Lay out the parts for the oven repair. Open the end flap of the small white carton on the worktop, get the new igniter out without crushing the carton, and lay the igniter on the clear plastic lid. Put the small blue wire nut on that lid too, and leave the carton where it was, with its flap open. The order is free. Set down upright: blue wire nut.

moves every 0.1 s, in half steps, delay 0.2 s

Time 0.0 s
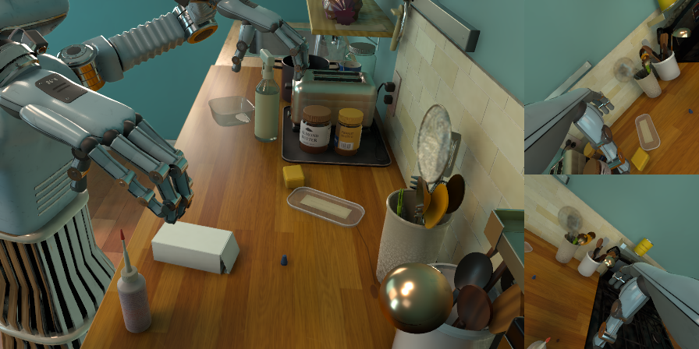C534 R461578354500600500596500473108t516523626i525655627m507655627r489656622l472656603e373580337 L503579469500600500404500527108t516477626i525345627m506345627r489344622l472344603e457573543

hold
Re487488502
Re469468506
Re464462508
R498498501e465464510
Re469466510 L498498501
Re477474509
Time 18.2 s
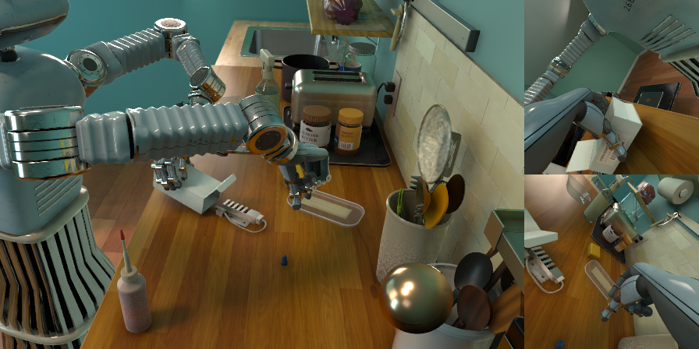C534 R521628424515596476547515587014t517562627i516615627m507570581r491563572l480560563e431573374 L455641460520594472544517588076t516460628i525369628m506366627r489364622l473370606e435593570

R475508517500502496500e485480487 L478496506
R463512524502504495500 L470494507
R454516533503504492500 L460492510
R448520536503504492500 L457490512
R447520537503504492500 L460492510
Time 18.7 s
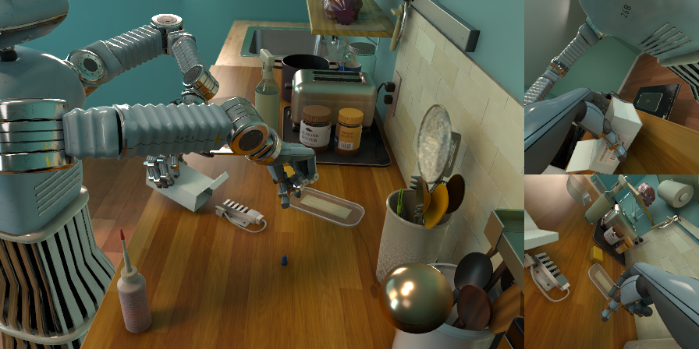C534 R516630427517596476549512586014t517562627i516615627m507570581r491563572l480560563e427569371 L451641461520594472544517588076t516460628i525369628m506366627r489364622l473370606e432591572

R447520538504504494500e484444518 L467494509
R451518537502504495500e487430537 L478494506
R452518538502504495500e492410577 L487496504
R452520538505502496500e494392631 L492498502
R455516530502504495500e493408643
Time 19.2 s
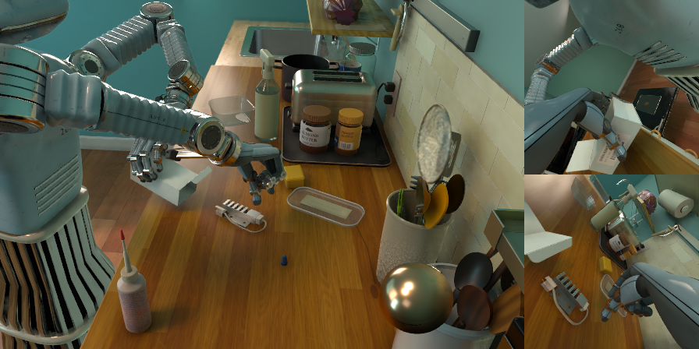C534 R503635437523595478554507584014t517562627i516615627m507570581r491563572l480560563e422555373 L442639463520594472544516588076t516460628i525369628m506366627r489364622l473370606e425583574

R467510518500504496500e493450596
R483506506500504496500e496480548
R490506502e500494518
hold
hold
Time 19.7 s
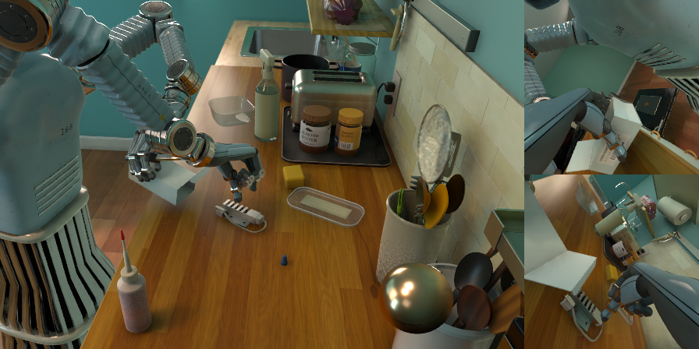C534 R493639445528594479556502583014t517562627i516615627m507570581r491563572l480560563e420536401 L441638464520594472544517588076t516460628i525369628m506366627r489364622l473370606e425583574

hold
R499504498
R500508500e506508493
R500516500e509512491
R500522500e514518493
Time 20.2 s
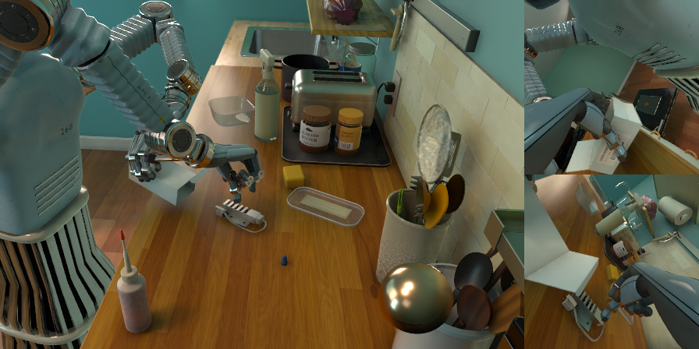C534 R492640445528594479556502583014t517562627i516615627m507570581r491563572l480560563e420536401 L441638464520594472544517588076t516460628i525369628m506366627r489364622l473370606e425583574

R498528501500498500500
R498530501e519524489
R500528500502498499500e517522490
R499526498
R499520498500498500500
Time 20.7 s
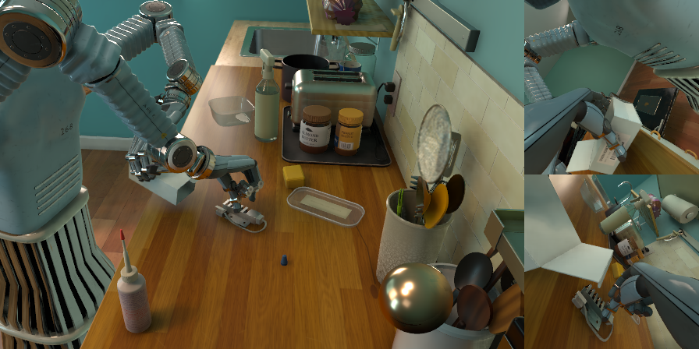C534 R492647445527594479556502583014t517562627i516615627m507570581r491563572l480560563e424541399 L441638464520594472544517588076t516460628i525369628m506366627r489364622l473370606e425583574

R501510502
hold
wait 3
Rt499503499i500495500
hold
Rt499504499i500495500
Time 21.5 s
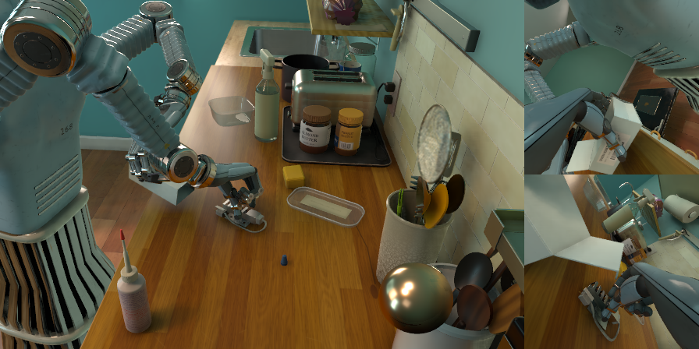C534 R492650445528594480555502584014t517562627i516615627m507570581r491563572l480560563e427544399 L441638464520594472544517588076t516460628i525369628m506366627r489364622l473370606e425583574

Rt499505499i500495500
Rt499505499i500495500
Rt499505502i500495500
Rt500505500i501495500
Rt499506499i500495500
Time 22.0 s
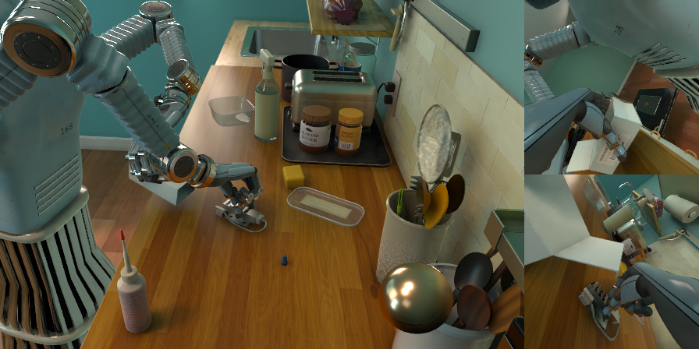C534 R492650445528594480555502584007t517566627i516609627m507570581r491563572l480560563e427544399 L441638464520594472544517588076t516460628i525369628m506366627r489364622l473370606e425583574

Rt498502500i500498500
Rt499506499i501493498m500499497r500500497l500500497
Rt499508498i502488497m501499496r500499496l501500496
Rt499508497i502486496m501499496
Rt499509498i502484497m501499496r499500496l501500496
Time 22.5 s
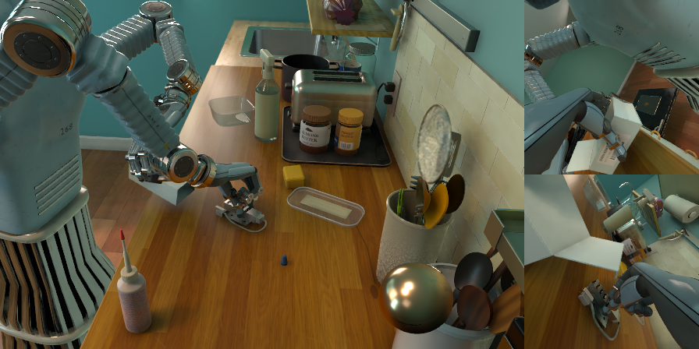C534 R492650445528594480555502584000t518572628i516606628m506568582r491563571l479560562e427544399 L441638464520594472544517588076t516460628i525369628m506366627r489364622l473370606e425583574

Rt499511495r499500496
Rm501499496r500500496l501500497
Rr500500496l501500497
hold
Rm501499496r499500496l500500497
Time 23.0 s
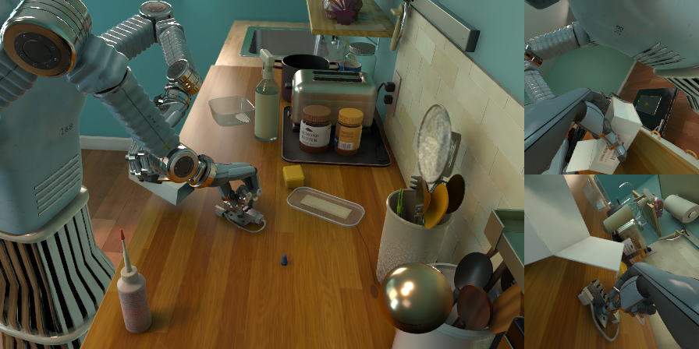C534 R493651445528594480555502584000t518573627i516605627m507565581r491562565l479561556e427544399 L441638464520594472544517588076t516460628i525369628m506366627r489364622l473370606e425583574

R497494499
R500484500r499501497l500501498
R503468501
R506454504m501499496r500502498l500501498
R513440509
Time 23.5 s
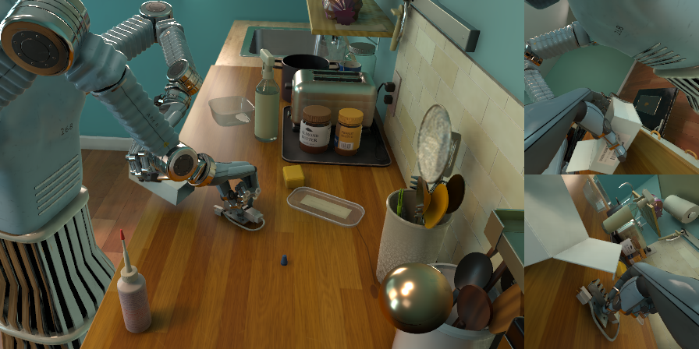C534 R492649445528594480555502584000t518572627i516605628m506564580r490561560l479561552e426544399 L441638464520594472544517588076t516460628i525369628m506366627r489364622l473370606e425583574

R520432515
R526426518r499502499
R530424521
R538428524 L502500495
R548438530 L506500488499498498500
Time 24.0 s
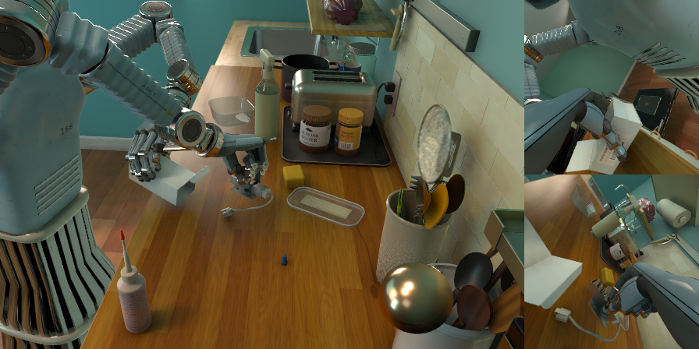C534 R497633448528594480555502584000t518572627i516605628m506564580r491563558l478562551e420539393 L441638464520594472544517588076t516460628i525369628m506366627r489364622l473370606e425583574

R561450540502496499500 L510498475498496496500
R569460547e546550513 L516498464498494496500
R571468546502496499500e549548532 L521498450497494495500
R566474546 L523496445497492493500
R547482533501498497500 L523496440497490493500
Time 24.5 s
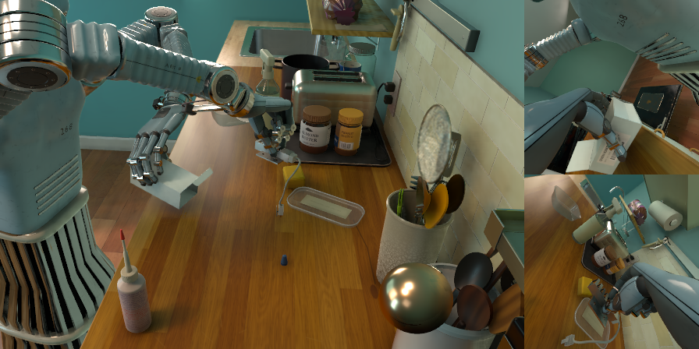C534 R512617458528594480553502585000t518572627i516605628m506564580r490564558l478562551e426548390 L443638458523593472542516589076t516460628i525369628m506366627r489364622l473370606e430587573

R527488520499498498500 L523496441497492493500e554508461
R513492509 L523496441497492493500
L523500442497492493500
L523504445495492494500
L520508448495492494500
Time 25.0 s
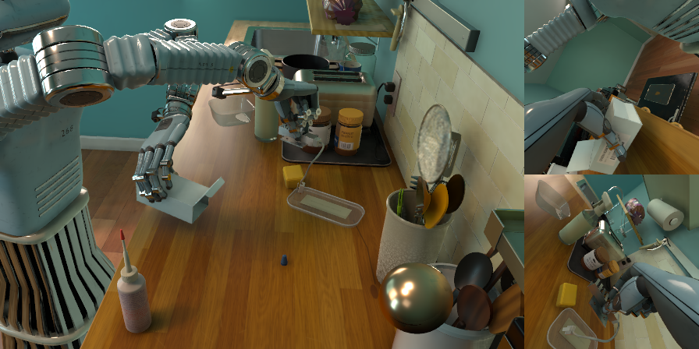C534 R523613466528594481551502586000t518572627i516605628m506564580r490564558l478562551e434556397 L450638444530591472537516592076t516460628i525369628m506366627r489364622l473370606e445592562

L521512452497492493500
L521514452497492495500
R499500498 L521514452497492495500
L521512452497492493500
Rt498510496i503484496 L521512452497492493500
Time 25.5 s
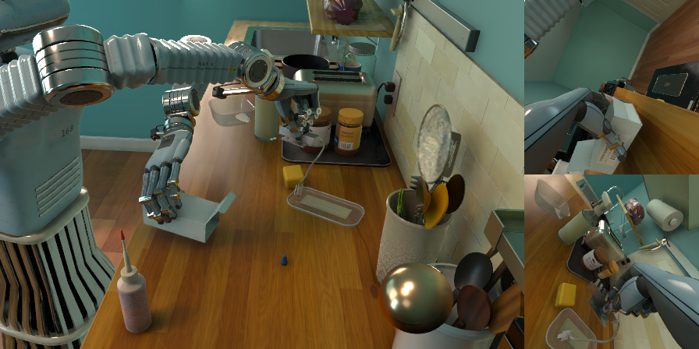C534 R523612466528594481551502586000t518572627i516605628m506564580r490564558l478562551e434556397 L457640428537589472530517594076t516460628i525369628m506366627r489364622l473370606e456601550

R498498501 L519514456497494495500
L515518466498496496500
L509518478498496496500
L506518488
L500516496
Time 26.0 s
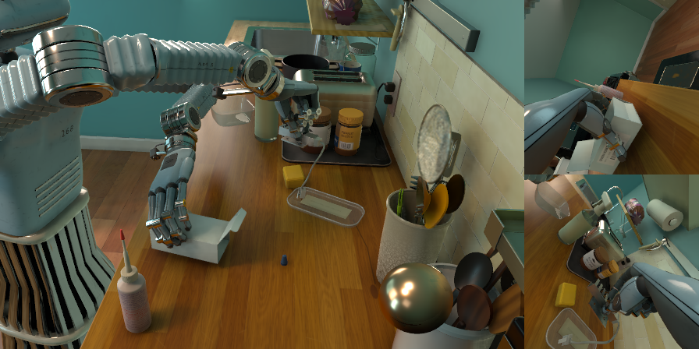C534 R523613466528594481551502586000t518572627i517604627m506564580r490564558l478562551e434556397 L462644416543586473526517595076t516460628i525369628m506366627r489364622l473370606e461612538

L500512500
L500506500
hold
L498500501
hold
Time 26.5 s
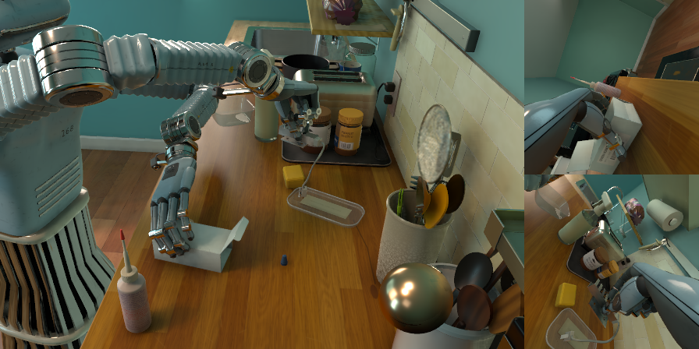C534 R523613466528594481551502586000t518572627i517604627m506564580r490564558l478562551e434556397 L463648414544586473525518595076t516460628i525369628m506366627r489364622l473370606e461616537

hold
L500500500
hold
Lt500498500i499504500m500502501r500501500
R500502500 Lt500499500i499502500m500501500
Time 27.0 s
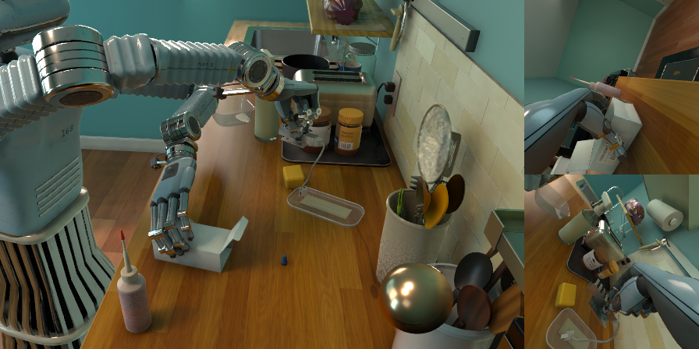C534 R523613466528594481551502586000t518572627i517604627m506564580r490564558l478562551e434556397 L463648415544586473525518595076t516460628i525369628m506366627r489364622l473370606e461616537

R500506500 Lt500501500i500499500m500499500r500499500
R504516498 Lt500502500i501497500m500497500r500497500l500497500
R508524494 Lt500504500i501496500m500495500r500495500l500495500
R517528490 Lt500507501i500484500m500487500r500487500l500484500
R527528483 Lt500509499i500486500r500490500l500481499
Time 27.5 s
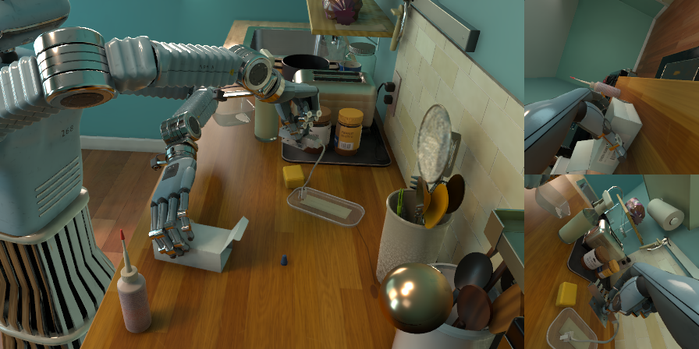C534 R523614465528594481551502586000t518572627i517604627m506564580r490564558l478562551e434557397 L463648415544586473525518595080t516462628i525367628m506365628r489363622l473369606e461616537

R534530479 Lr500493500
R540530477e520546506 Ll501498501
R540534477e519544511 Ll500500501
R535538481
R532546483
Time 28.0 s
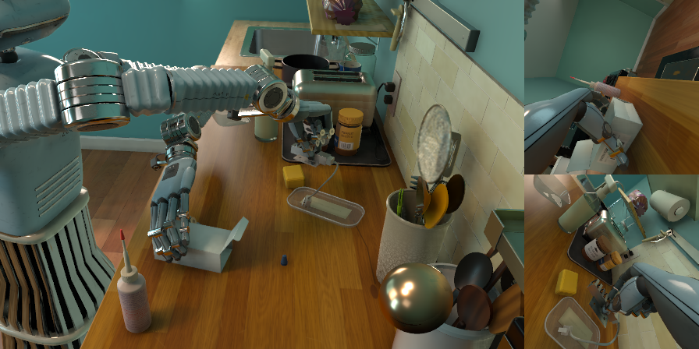C534 R532623461528594481551502586000t518572627i517604627m506564580r490564558l478562551e439568397 L463648414544586473525518595103t516472627i525352628m506352628r489351622l473349606e461616537

R528544484 Lt500501499
R523546489 Lt500499500
R521546492 Lt500499500
R517544494
R513540496
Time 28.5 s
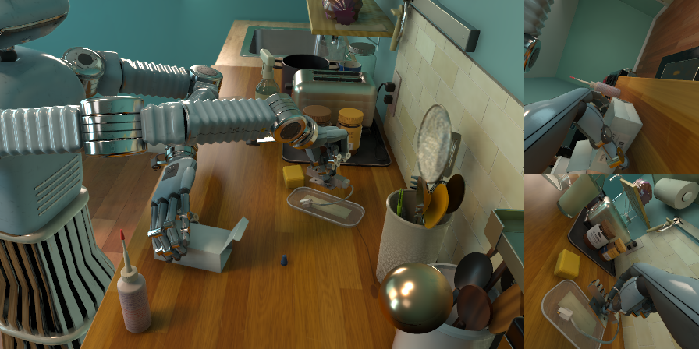C534 R540635456528594481551502586000t518572627i517604627m506564580r490564558l478562551e443582401 L463648414544586473525518595103t516471627i525352628m506352628r489351622l472348606e461616537

R509534496
R505528497
R504522498
R502518499
R500514500
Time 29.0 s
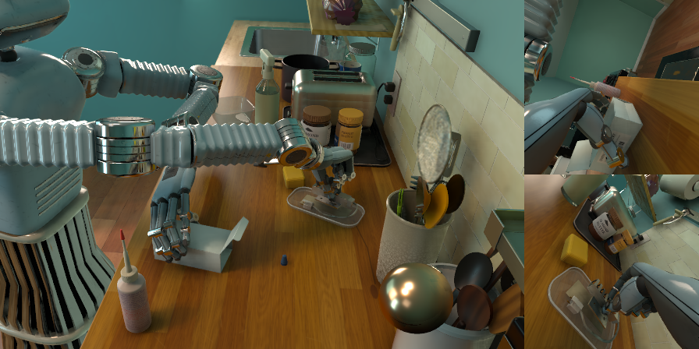C534 R544646455528594481551502586000t518572627i517604627m506564580r490564558l478562551e445592405 L463648415544586473525518595102t516470627i525352628m506352628r489351622l472348606e461616537

R500508500
hold
R500500500
hold
hold
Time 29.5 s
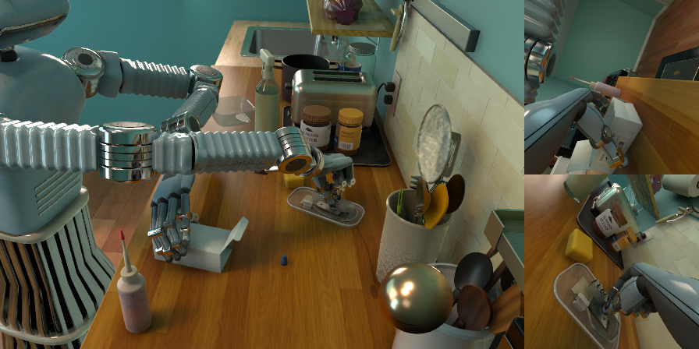C534 R544649455528594481551502586000t518572627i517604627m506564580r490564558l478562551e445594406 L463648415544586473525518595102t516470627i525352628m506352628r489351622l472348606e461616537

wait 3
R497498499
hold
hold
Rt497510497i502485496m501499497
Rt499505498i501493498m501499498
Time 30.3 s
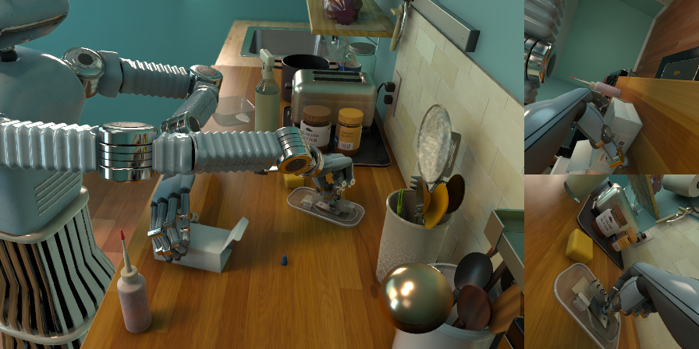C534 R544649455528594481551502586000t518572627i517604627m506564580r490564558l478562551e445594406 L463648415544586473525518595102t516470627i525352628m506352628r489351622l472348606e461616537

Rt501500500i500501500m500500499
Rt500498499i500503500m500500499
Rt499497501i500504500
Rt498494499i500507500m501502500r500499503l501499503
Rt498496499m501502500r500499505l501499504
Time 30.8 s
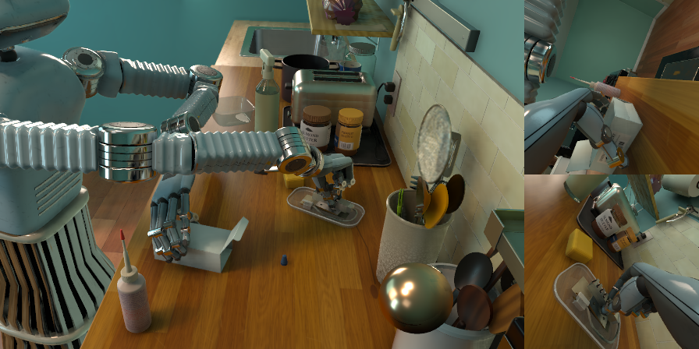C534 R544649455528594481551502586000t519570627i516606627m506563581r490564558l478562551e445594406 L463648415544586473525518595102t516470627i525352628m506352628r489351622l472348606e461616537

Rt498498500i500503500m501504501r501497507l501499508
Rt499499500m500504501r500500508l501499506
Rt500503499i500499500m500502500l501500504
Rt500505498m500499500r500501504l501500502
Rt499503499m500499500r500500503l501500502
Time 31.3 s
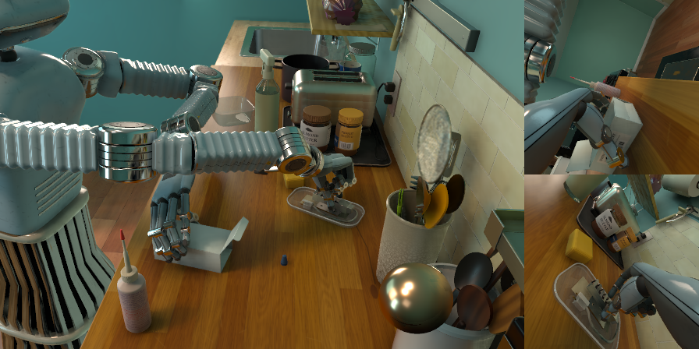C534 R544649455528594481551502586011t516563629i516612627m507568581r491562564l478561557e445594406 L463648415544586473525518595102t516470627i525352628m506352628r489351622l472348606e461616537

R498498501r500500503l501500502
R498494501l501500502
R500490500
R500480500
R498468501
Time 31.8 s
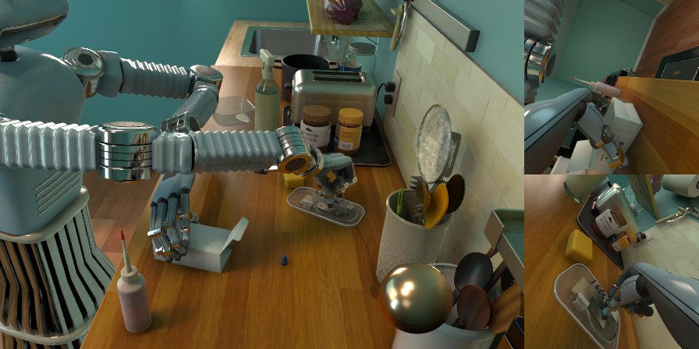C534 R544649455528594481551502586009t517565627i516612627m507569581r491563571l479561562e445594406 L463648415544586473525518595102t516470627i525352628m506352628r489351622l472348606e461616537

R494460492501502502500e496466487
R487458482504506503500e493456468
R480462463506512504500e487450444 L497498499
R467476445508516507500e476446427 L497492499
R458486429511522510500 L496480500
